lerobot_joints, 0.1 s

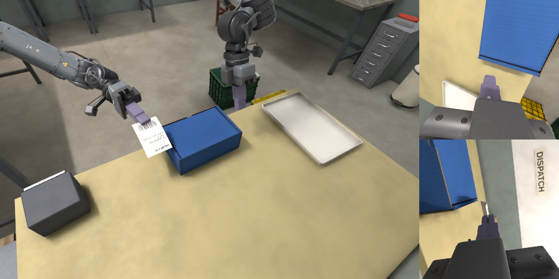R joints 36 36 -103 89 62 -23 -39, 535 -125 132, 96 25 -14, 14 2 99, 0. L joints 36 14 -29 74 -69 -69 4, 603 146 133, 34 1 -94, -94 -2 -34, 0. Torso joints 543. Base. Camera 977 -201 555, -54 36 -76, 51 86 4
{"right_j1.pos": 36.3, "right_j2.pos": 36.0, "right_j3.pos": -102.8, "right_j4.pos": 89.2, "right_j5.pos": 61.5, "right_j6.pos": -23.1, "right_j7.pos": -39.4, "right_grip.pos": 0, "left_j1.pos": 36.4, "left_j2.pos": 14.2, "left_j3.pos": -28.9, "left_j4.pos": 74.1, "left_j5.pos": -69.3, "left_j6.pos": -68.9, "left_j7.pos": 4.3, "left_grip.pos": 0, "t1.pos": 543.4, "forward.pos": 0.0, "left.pos": 0.0, "turn_left.pos": 0.0}

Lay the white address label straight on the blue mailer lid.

{"right_j1.pos": 35.0, "right_j2.pos": 29.0, "right_j3.pos": -100.8, "right_j4.pos": 86.0, "right_j5.pos": 62.1, "right_j6.pos": -25.6, "right_j7.pos": -43.1, "right_grip.pos": 0, "left_j1.pos": 36.4, "left_j2.pos": 14.3, "left_j3.pos": -28.9, "left_j4.pos": 74.1, "left_j5.pos": -69.3, "left_j6.pos": -68.8, "left_j7.pos": 4.3, "left_grip.pos": 0, "t1.pos": 543.3, "forward.pos": 0.0, "left.pos": 0.2, "turn_left.pos": 0.0}
